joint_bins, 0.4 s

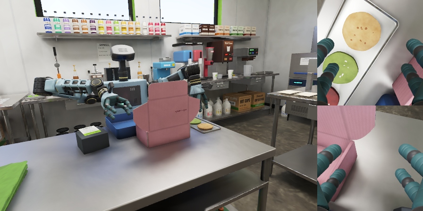R joints 138 65 -122 134 -123 48 -23, 522 -152 165, 83 29 -47, 34 -94 0, 70, tips 19 -43 131, 19 43 131, -19 43 131, -19 -43 131. L joints 130 50 -119 91 -76 85 -24, 542 288 118, 22 6 -97, 51 -86 6, 88, tips 19 52 131, 19 -52 131, -19 -52 131, -19 52 131. Torso joints 569. Base. Camera 1343 -354 390, -88 42 -24, 44 90 -5

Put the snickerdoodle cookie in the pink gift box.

128 128 128 128 128 128 128 159 128 128 128 128 128 128 128 128 128 128 128 128 101 106 127 73 153 143 131 201 128 128 128 128 128 128 128 128 128 128 128 128 128 128 128 128
